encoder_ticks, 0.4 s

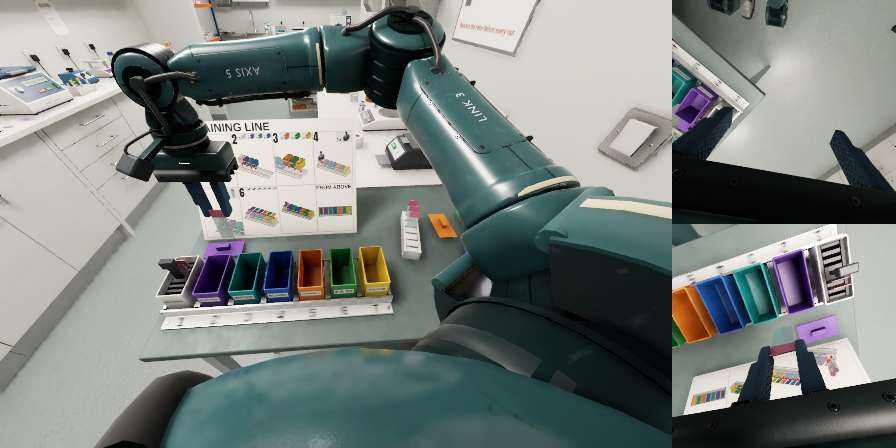R joints 111 18 -102 84 -69 86 -83, 482 -42 196, -1 1 -100, 55 83 1, 25. L joints -24 130 47 119 129 -86 52, 346 233 282, 0 0 -100, 0 100 0, 110. Torso joints 448. Base. Head -34 45. Camera 97 -46 468, 59 -40 -70, -57 -82 0
3308,2251,884,3005,1263,3028,1103,25,1777,3523,2585,3401,3515,1069,2636,110,448,0,0,2048,1656,2555

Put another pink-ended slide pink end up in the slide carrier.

3267,2053,899,2756,1254,3047,1036,22,1777,3523,2585,3401,3516,1069,2636,110,448,0,0,2048,1657,2555
